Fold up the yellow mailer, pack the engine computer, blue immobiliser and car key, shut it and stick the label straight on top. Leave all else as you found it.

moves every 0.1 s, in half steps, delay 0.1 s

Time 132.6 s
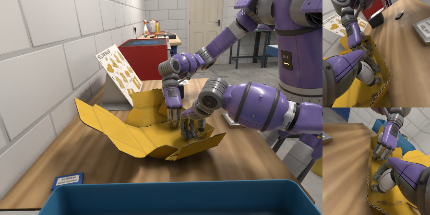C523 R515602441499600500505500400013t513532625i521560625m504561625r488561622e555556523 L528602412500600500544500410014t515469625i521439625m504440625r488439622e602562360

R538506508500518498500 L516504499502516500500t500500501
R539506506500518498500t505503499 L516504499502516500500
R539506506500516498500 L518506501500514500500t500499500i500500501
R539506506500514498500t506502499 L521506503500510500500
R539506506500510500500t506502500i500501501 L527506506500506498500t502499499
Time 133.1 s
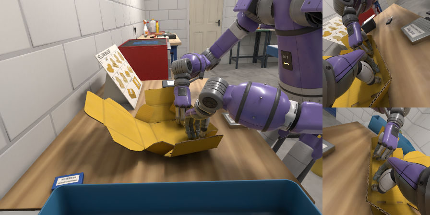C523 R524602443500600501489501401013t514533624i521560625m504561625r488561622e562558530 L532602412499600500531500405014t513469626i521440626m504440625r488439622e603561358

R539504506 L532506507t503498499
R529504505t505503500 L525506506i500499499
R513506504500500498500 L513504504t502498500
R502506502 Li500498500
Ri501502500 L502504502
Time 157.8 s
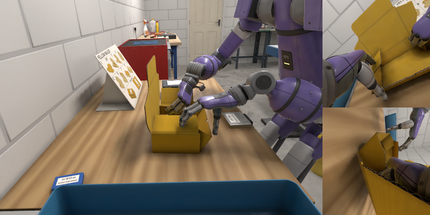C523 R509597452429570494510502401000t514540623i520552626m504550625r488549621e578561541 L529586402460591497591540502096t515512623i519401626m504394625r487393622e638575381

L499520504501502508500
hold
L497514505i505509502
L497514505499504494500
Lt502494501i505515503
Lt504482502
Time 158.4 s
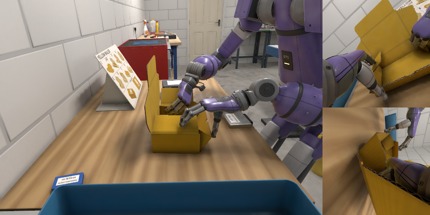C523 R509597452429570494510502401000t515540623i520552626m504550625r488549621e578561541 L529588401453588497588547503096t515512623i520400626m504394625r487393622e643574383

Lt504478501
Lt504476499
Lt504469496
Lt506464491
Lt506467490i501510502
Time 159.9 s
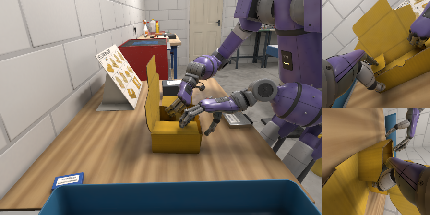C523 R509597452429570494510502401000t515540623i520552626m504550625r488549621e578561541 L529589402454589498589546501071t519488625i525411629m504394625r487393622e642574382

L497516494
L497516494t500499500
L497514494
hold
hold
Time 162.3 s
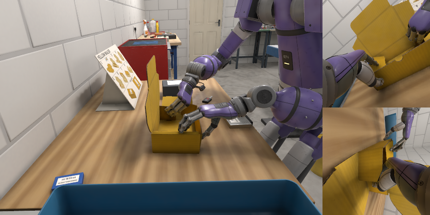C523 R509597452429570494510502401000t515540623i520552626m504550625r488549621e578561541 L528593402453588498589547501058t520475625i525413629m505393625r487393622e643574383

hold
hold
Re518518485
Rr501496498e536534472
Re546542460
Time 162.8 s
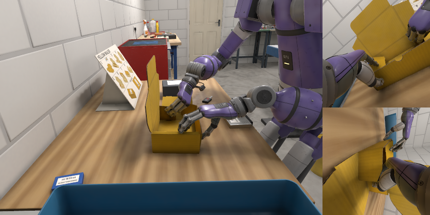C523 R509597452429570494510502401000t515540623i520552626m504550625r488549621e579562540 L528593402453588497588547501057t520475625i525414629m505392625r486392622e643574383

Re547542454
Re550540447
Re539532455
hold
hold
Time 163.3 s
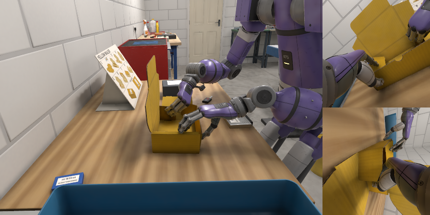C523 R509597452429570494510502401000t515540623i520552626m504550625r488549621e590571529 L528593402453588497588547501057t520475625i525414629m505392625r486392622e643574383

hold
R500514500t505530485i499479490m501493496r500497499
R500508500t501509497i500494498m500498499r500499500
R500502500t500499500i500501500m500501500r500501500
R498498500t500499500i500501500m500501500r500501500
R498496500t500499500i500502500m500502500r500502500 L497510496
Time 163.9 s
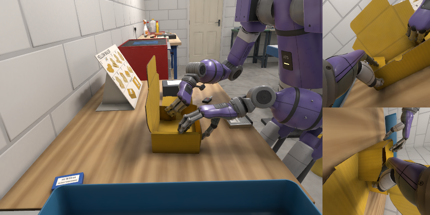C523 R509597453430571495510503401000t515538624i520553626m504552625r488550621e591572528 L528593402453588497588547501058t520476625i525414629m505392625r486392622e643574383

Rt500499500i500502500m500502500r500503500
Rt501495500i500508500m500507500r500509500
R500502498t501488500i500512499m500513500r500511500
Rt501485500i500515499m500516500r500514500
Rt500483500i501516500m500517500r500515500
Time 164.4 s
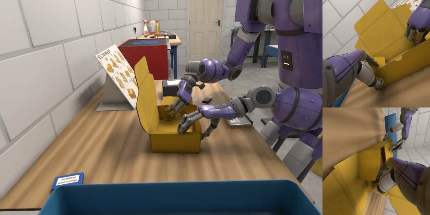C523 R509596453430571495510503401014t515532624i520561626m504560625r488559621e590572528 L528593402453588497589547501057t520475625i525414629m505392625r486392622e643574383

Rt500483500i501517500m500517500r500518501
Ri500512500m500513500r500514501
R501498504498508498500i500507500r500511500
R501494508497516496500e523512478
R501492508497522494500e526514471
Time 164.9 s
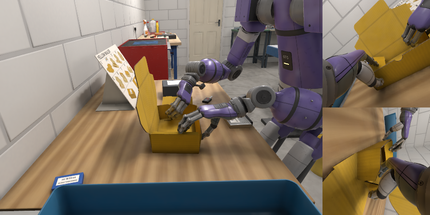C523 R509596453431572496508502400059t515510624i521583625m504583625r488582622e591572528 L528593402454588497589547501057t520475625i525414629m505392625r486392622e643574383

R503494508497522494500e524512474
R517494507496516490500e526508488
R536496508494508489500e530504499
R548498506491504485500
R553500501489502484500
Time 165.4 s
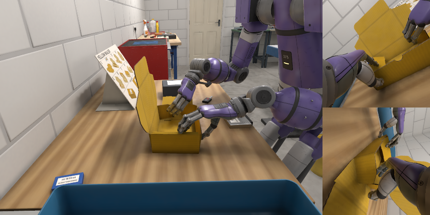C523 R513594455436576503493498400060t515509624i521584626m504584625r488585622e598575523 L528593402454589497589547500058t520475625i525414629m505392625r486392622e643574383

R538500486492500487500
R519500466497498492500
R504502451499500494500
R497502446499500496500
R496502442499500496500
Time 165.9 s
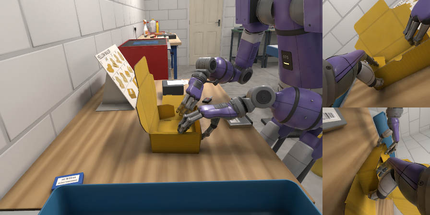C523 R522594451443582499492493401060t515509624i521584626m504584625r488585622e601576520 L528593402454589497589546501057t520475625i525414629m505392625r486392622e643574383

R496502452
R496494499496500499500
R496488549490498500500e512490547
R495482578488498500500
R489476583488500500500
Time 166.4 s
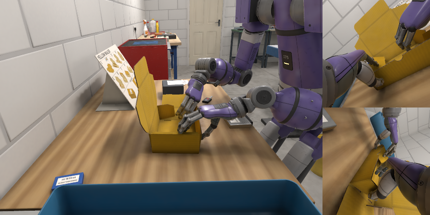C523 R521593446445584496492490401060t515509624i521584626m504584625r488585622e599577518 L528593402453588497589547501057t520475625i525414629m505392625r486392622e643574383

R480462586486500498500
R474452589482500499500
R465460593481502497500e498460573
R457476592483504497500e499464557
R449488598483506497500e498468549
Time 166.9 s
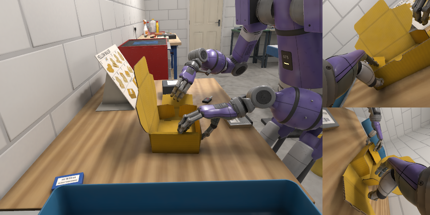C523 R516584468446582484492476403060t515509624i521584626m504584625r488585622e600568539 L528593402454589497589547501057t520475625i525414629m505392625r486392622e643574383

R450494591483506497500e498474537
R467498558489504498500
R487500520
hold
hold
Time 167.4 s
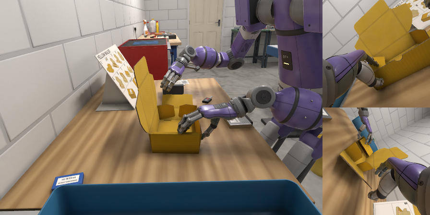C523 R507582486447581477488466407060t515509624i521584626m504584625r488585622e600562547 L528593402454589497589546501057t520475625i525414629m505392625r486391621e643574383

hold
hold
R500502498
R499504496
hold
hold
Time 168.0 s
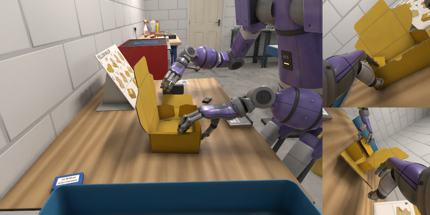C523 R507582486447581477488466407060t515509624i521584626m504584625r488585622e600562547 L528593402454589497589546501057t520475625i525414629m505392625r486391621e643574383

R500500500
hold
R506496523501500492500t500504500i500499500m500499500r500497500
R514488562502500477500t501514500i500493500m500496500
R518496572505500479500t500505500i500498500m500499500r500498500
R514518548511500494500t500498500m500499500
R508544511516500512500t499494500
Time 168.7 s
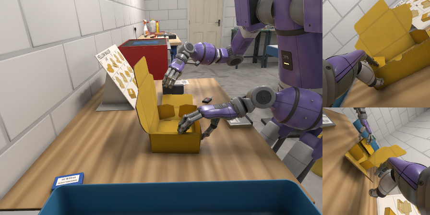C523 R510581495455587478485469406048t516518624i521580626m504582625r488582622e600557552 L528593402454589497589546501057t520475625i525414629m505392625r486391622e643574383

R504558487520498523500
R500564478521498529500
R500562474517498532500
R501540467506498525500
R501510459488498512500i501511501
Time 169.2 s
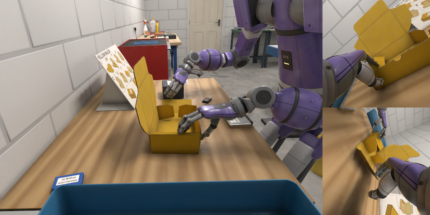C523 R510594495439579491490482402051t515512624i520573625m504582625r488582622e608561548 L528593401454589497589546501056t520474625i525414629m505393626r485390621e643574383

R495482458473500507500 Lt500499500i500499500
R495472460464500504500i500501500
R495472458466500504500i500498500e505522467 Lr504505502
R494480454472500503500
R496486450478500502500 Lt499500500m499500500
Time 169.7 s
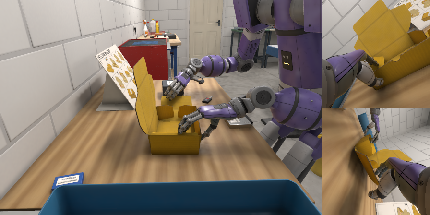C523 R510591483433570475493461408056t515512624i521583626m504582625r488582622e610566542 L528593401454589497589546501056t520474625i525413629m505393626r484390621e643574383

R497492448480500501500
R495488448480500501500
R496486450478500502500
R496484452478500502500 Lt499499500
R496488450478500502500
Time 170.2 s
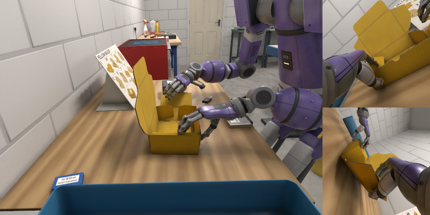C523 R508587470432563462493443418055t515511624i521582626m504582625r488582622e610572532 L528593401454589497589546501056t519474625i525413629m505393626r485390621e643574383

R495496446480500501500t501504500
R497500448482500501500t501504500 Lt500499500
R500506449488500502500
R500512451498500500500 Lt500499500
R498512462506500499500
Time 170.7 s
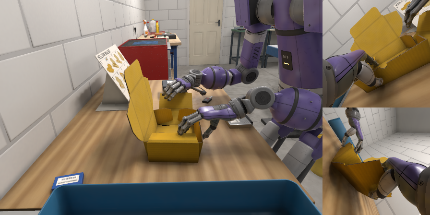C523 R508585457432556452494431428055t515512624i521582626m504582625r488582622e609576521 L528594401455589497589545501056t518473625i525413629m504393626r488394623e643574383

hold
hold
Rt500499500
R499502496504500499500 L500500500
R499506484518500499500
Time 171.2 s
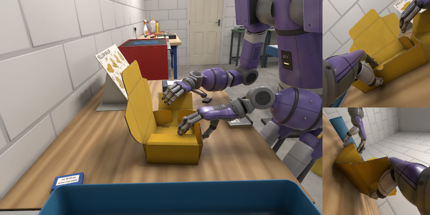C523 R507587451432557454494433426054t515512624i521582626m504582625r488582622e607576519 L528594401455589497589545501055t518473625i525413629m504393626r488394623e643574382

R500508476530500499500
R500508476536500500500
R499506484534502498500
R499504494520502499500
Rt500501500
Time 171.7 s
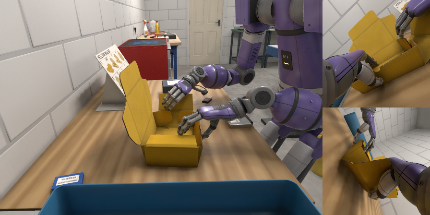C523 R507589447433568469493452412056t515511624i521582626m504582625r488582622e603577518 L528594401455589497589545501055t518473625i525413629m504393626r488394623e643574382

hold
hold
R502492514
R507486529500500500500
R520486533499498494500
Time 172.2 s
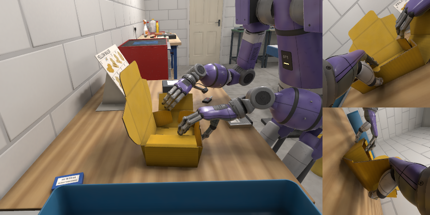C523 R508588449433569471492455411055t515512624i521582626m504582625r488582622e603577519 L528594401455589498589545501055t518473625i525413629m504393626r488394623e643574382

R533494527498494488500e517492528
R540498524497494484500e521490527
R540500520497494484500e518490525
R524500512498496490500
R509500505
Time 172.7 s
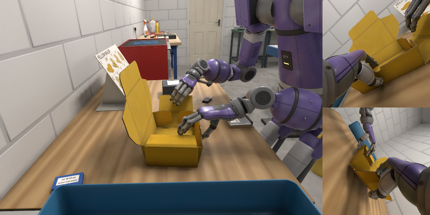C523 R517587456443575467491454411055t515512624i521582626m504582625r488582622e608574526 L528594401455589498589545501055t518473625i525413629m504393626r488394623e643574382

hold
R500500500
hold
hold
hold
R500500502
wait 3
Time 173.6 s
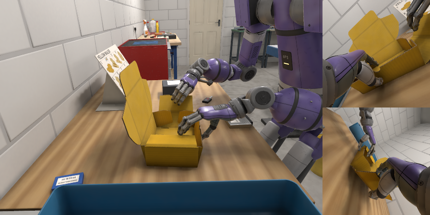C523 R517587456443575467491454411055t515512624i521582626m504582625r488582622e608574527 L528594401455589497589545501055t518473625i525413629m504393626r488394623e643574382

R501508508486498500500t500505500i500495500m500495500r500495500
R501514516472500501500
R499512516478502502500t500505500i500495500m500495500r500495500
Rt500504500i500494500m500495500r500495500
R500500498498500500500t500504500i500494500m500495500r500495500
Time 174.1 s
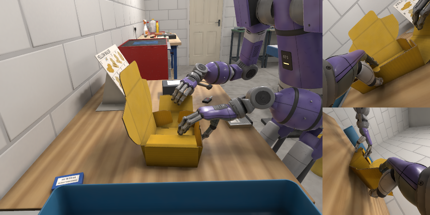C523 R517589458442570457492443418044t515517624i521576626m504576625r488577622e611572530 L528594401455589497589545501055t518473625i525413629m504393626r488394623e643574382

Rt500504500i500494500m500495500r500495500
Rt500504500i500494500m500495500r500495500
Rt500504500i500494500m500495500r500495500
Rt500504500i500494500m500495500r500495500
Rt500504500i500494500m500495500r500495500
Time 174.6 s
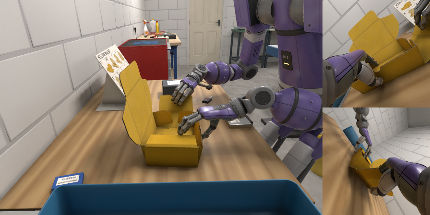C523 R517589458443570457492442419029t515523624i521566626m504568625r488568622e611572530 L528594401455589497589545501055t518473625i525413629m504393626r488394623e643574382

Rt500504500i500494500m500495500r500495500
Rt500505500i500493500m500495500r500495500
Rt500505500i500493500m500495500r500494500
Rt500505500i500493499m500495500r500494500
Rt499505500i500494499m500495500r500494500
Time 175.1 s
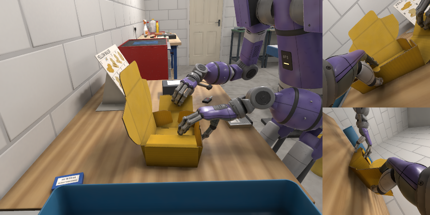C523 R517589458443570457492443419013t516530624i521556626m504560625r488560622e611572530 L528594401455589497589545501055t518473625i525413629m504393626r488394623e643574382

Rt499505500m500495500r500494500
Rt500505500i500498500m500495500r500494500
Rt500505500m500495500
Rt501505498i500498499m500499499r500495500
Rt501513495i499492497m500498498
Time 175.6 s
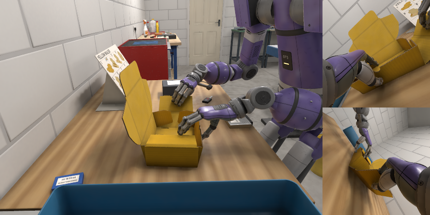C523 R517589458443569457492443419001t515536625i521552626m504552626r488551622e611572530 L528594401455589497589545501055t518473625i525413629m504393626r488394623e643574382

Rt503522491i499487494m500496497
Rt503524490i499486493m500495497r501495497
Ri499485493r501494497
hold
Rr501496498
Rm501496499r501496498
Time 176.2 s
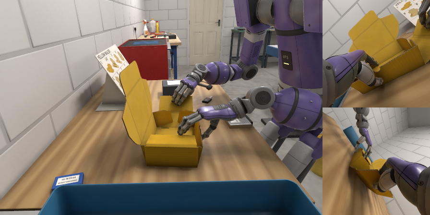C523 R517589458443569457492443419000t515538624i518550625m504551623r487549622e611572530 L528594401455589497589545501055t518473625i525413629m504393626r488394623e643574382

Li496491498
Li496485497
hold
Li499487496
hold
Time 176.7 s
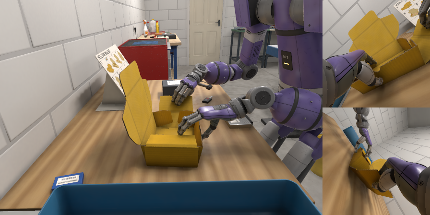C523 R517589458443569457492443419000t515537624i517550625m505550624r487549622e611572530 L528594401455589497589545501061t518473625i521401626m504393626r488394623e643574382

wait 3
Rt502524490i502485493
hold
hold
Ri497488495
hold
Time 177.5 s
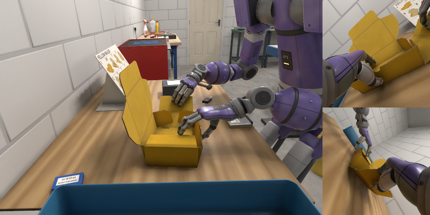C523 R517589458443569457492443419000t516537624i523550625m505550624r487549622e611572530 L528594401455589497589545501062t518473625i521398625m504393626r488394623e643574382

hold
hold
Ri498487494
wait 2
R501506508
R503512516 L502500500
R503514520502500500500 L502498502502500500500i500497499
R502514522 L500494500504500499500
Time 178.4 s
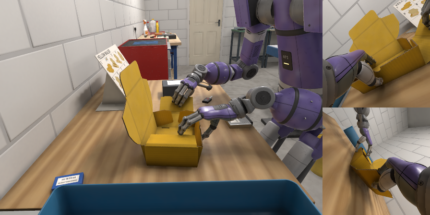C523 R518590460443569457492443419000t516537624i523550625m505550624r487548622e612572530 L528594401455589498589545501063t518473625i521397625m504393626r488394623e643574382

R502514522506500499500 L500492500506500499500
R501516520510500500500 L500492500506500499500
R501516520510500500500 L500492500506500499500
R502516522510500498500t499523490i496485493
R502510524 L500496498
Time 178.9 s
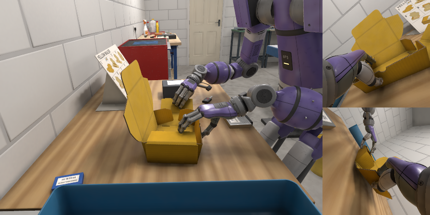C523 R518594465443572461492448415000t517538624i524551626m505550624r488547621e613571533 L528592402455589502589545503064t518473625i521396625m505393626r488394623e643574381

R502506526504502499500 L500498498t500499500
R503502528t496524490i492486494r500500501 L500498498
R503500530 L499500496t500498500m497502501r499500500
R503500530t496523490i495482491m500497498r500499500 L499500496r499500500
R501502530t498521491i501479490m500494497r501497498 Lm497504501r500499500
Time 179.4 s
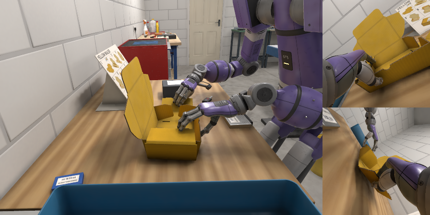C523 R519595471443573462491449415000t516539624i517554626m504552625r488547622e614569537 L528591402455589503589545502063t518472625i521396625m508391625r488394623e642574380

R501502530 L499502496m496502500r500501500
R501502530t497521491i499480491r500498499
R501500520502500500500 L499504496
hold
Lt499498499r501502501
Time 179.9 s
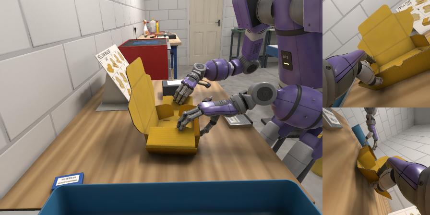C523 R520595477443573463492449414000t517538624i521552626m504550624r487546621e616567539 L528590402455589502589545502064t518472625i521396625m506390625r487394622e642574380

L500502500m499504501
hold
Rt496522490m500497498 L500502500503500495500
L500504500507500491500
R500502498 L500504500509500490500
L500506500508500488500
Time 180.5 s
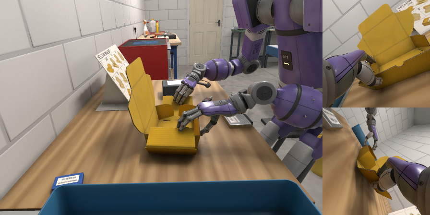C523 R520595477443573463491450414000t517538624i521552626m504550624r487546621e616567539 L528590402456590503590544503063t518471625i521396625m506390625r487394623e641574379

R499500496 L500508500508500488500
L500508500510500486500
L500510500510500486500r501504501
Rt495523490 L500512500508500487500
L500514500506500489500r501505502
